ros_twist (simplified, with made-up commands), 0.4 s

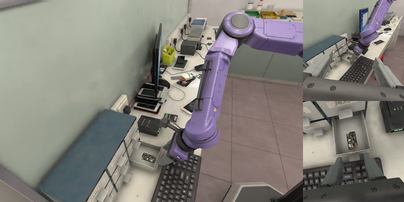R 585 -100 72, 47 -19 -86, -37 -93 0, 48. L 505 169 287, 27 -94 -21, -93 -20 -30, 94. Camera 612 222 609, 2 -76 -65, -100 2 -5

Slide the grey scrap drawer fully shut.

right_twist: {linear: {x: 0.001, y: -0.002, z: -0.019}, angular: {x: 0.01, y: 0.01, z: 0.00}}
right_gripper: {position: 0.048}
left_twist: {linear: {x: 0.000, y: 0.000, z: 0.000}, angular: {x: 0.00, y: 0.00, z: 0.00}}
left_gripper: {position: 0.094}
